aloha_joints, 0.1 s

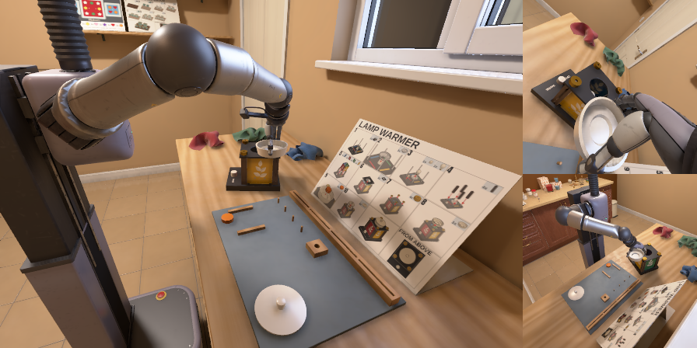R joints 125 44 49 98 -45 -41 -36, 516 -75 188, 0 0 -100, 41 91 -1, 81, tips 13 -18 99, 18 89 103, 3 86 106, -10 84 103. Torso joints 820. Base. Camera 232 -715 458, 33 82 -47, 93 -36 2
[2.175, 0.761, 0.859, 1.711, -0.790, -0.709, -0.636, 1.00, 0.013, -0.018, 0.099, 0.018, 0.089, 0.103, 0.003, 0.086, 0.106, -0.010, 0.084, 0.103, 0.820, 0.000, 0.000, 0.000]

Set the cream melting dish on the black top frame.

[2.115, 0.557, 0.948, 1.618, -0.726, -0.703, -0.636, 0.97, 0.011, -0.012, 0.101, 0.017, 0.082, 0.106, 0.003, 0.081, 0.105, -0.010, 0.080, 0.103, 0.820, 0.000, 0.000, 0.000]
